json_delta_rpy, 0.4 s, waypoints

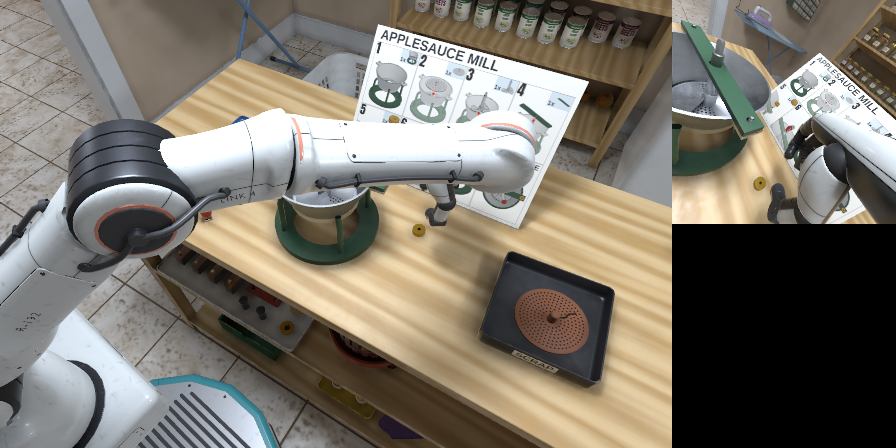R 729 -255 101, 1 4 -100, 75 66 3, 28, tips 23 30 160, 24 97 156, 9 62 105, -14 57 94, -30 55 84. Base. Camera 212 -464 729, 46 40 -79, 62 -79 -3

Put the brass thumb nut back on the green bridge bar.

{"arm": {"position": {"x": 3.8, "y": -5.7, "z": -71.8}, "rotation": {"roll": -0.3, "pitch": -0.3, "yaw": 0.3}, "grip": 0.13, "thumb": {"thumb_x": 0.7, "thumb_y": 4.4, "thumb_z": -5.4}, "index": {"index_x": 0.0, "index_y": -0.6, "index_z": 0.2}, "middle": {"middle_x": 0.0, "middle_y": -0.1, "middle_z": 0.9}, "ring": {"ring_x": 0.0, "ring_y": 0.0, "ring_z": 1.0}, "little": {"little_x": 0.0, "little_y": 0.0, "little_z": 1.0}}, "base": {"forward": -0.1, "left": 0.1, "turn_left": 0.0}}
